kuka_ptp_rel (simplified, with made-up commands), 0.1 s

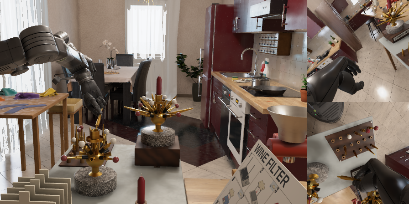R joints 111 8 -112 85 84 -84 -26, 516 -79 1098, 39 -79 -47, 14 55 -82, 0, tips 16 36 125, 17 54 126, 7 45 63, -10 43 56, -22 42 52. L joints 76 68 -51 108 74 -79 26, 490 334 1183, 9 -2 -100, -98 18 -9, 26, tips 15 -26 125, 21 -67 125, 4 -67 125, -12 -67 122, -28 -70 109. Torso joints 371. Base. Camera 397 -1275 1391, 26 94 -20, 96 -26 2

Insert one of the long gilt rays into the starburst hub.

R: PTP_REL {A1 -0.68, A2 -0.81, A3 -1.19, A4 -1.28, A5 0.22, A6 -1.60, A7 -2.91}
L: GRIP(25.5)
